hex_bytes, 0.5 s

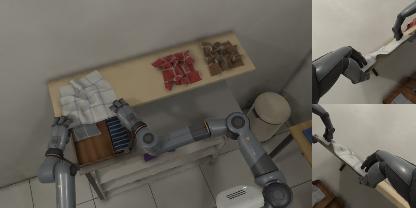R -136 1170 600, -43 70 57, -44 -71 55, 25, tips 17 27 123, 25 68 124, 6 68 124, -15 69 121. L -327 1169 531, 4 69 72, -1 72 -69, 26, tips 17 -26 123, 25 -68 125, 6 -68 125, -14 -68 121. Base. Camera 1501, 2 88 48, 100 -3 0

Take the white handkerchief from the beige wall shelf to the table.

7E584881F7F78277FEC4C8008197FF8017EA7FF8007F28008077C37FF7F57B281481B7FA807CB28007D57F98008387FC80081F7F38088377FF800800800
